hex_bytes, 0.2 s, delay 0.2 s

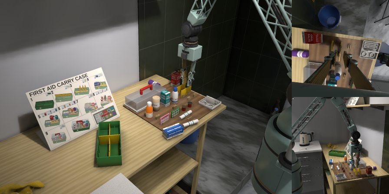R 258 734 1388, 0 100 0, 69 0 -73, 27. Camera 847, 0 52 85, 100 0 0

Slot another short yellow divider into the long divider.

80A7FB8C2800800800D89
